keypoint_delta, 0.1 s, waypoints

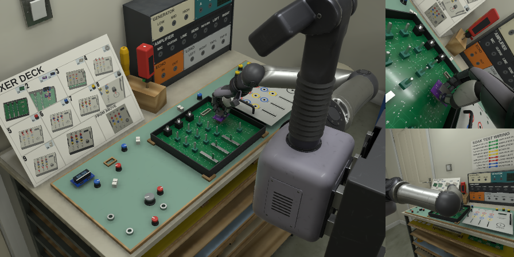R 91 910 1180, 0 100 0, -77 0 64, 13, tips 12 27 104, 18 52 106, 3 53 105, -10 46 103. Base. Camera 970, 0 64 77, 100 0 0

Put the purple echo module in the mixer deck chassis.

R508506499473501509495499495t503517495i499489496m500495498r500500500 B501501500
